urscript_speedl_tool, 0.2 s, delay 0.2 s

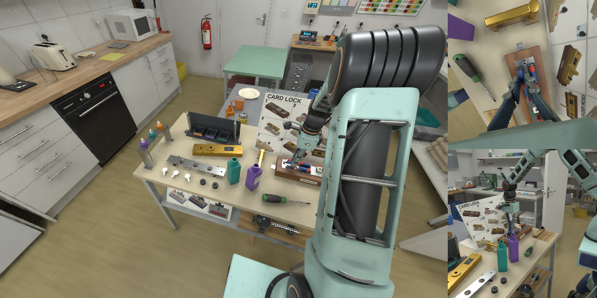R 317 586 472, 0 100 0, 31 0 95, 12. Base. Camera 681, 0 73 68, 100 0 0

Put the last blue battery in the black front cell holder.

speedl(in_tool([-0.003, 0.002, 0.035, 0.00, 0.00, 0.00]), a=5)
rq_move(255)
set_base([0.000, 0.000, 0.00])
